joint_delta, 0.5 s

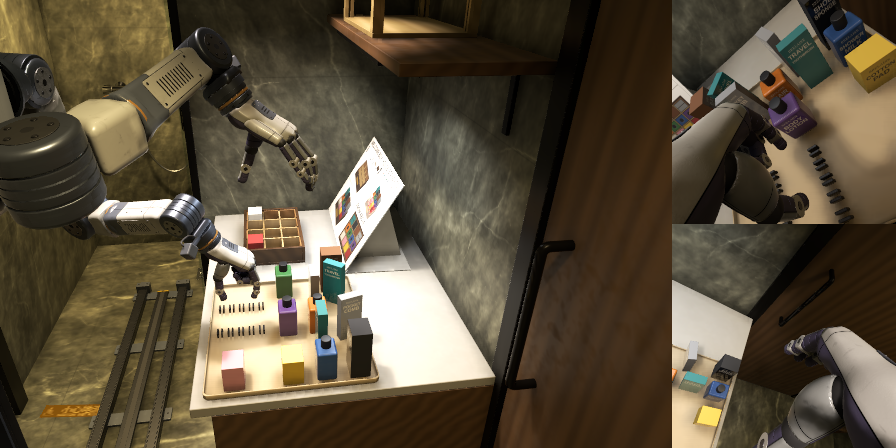R joints 92 4 -79 84 -126 93 -104, 587 90 446, 0 0 -100, 100 0 0, 96, tips 15 -12 123, 21 106 124, 4 106 125, -13 107 122, -28 104 102. L joints -2 17 -18 114 -6 -78 38, 466 205 112, -3 0 -100, -97 -25 3, 34, tips 15 -13 124, 15 -80 126, 7 -44 74, -10 -40 66, -21 -39 59. Torso joints 906. Base. Camera 743 -685 772, -6 88 -47, 100 8 1

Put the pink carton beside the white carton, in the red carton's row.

R499500500500500499500500 L613440299400422443665501t500500500i500499500m500500500r500500500l500500500
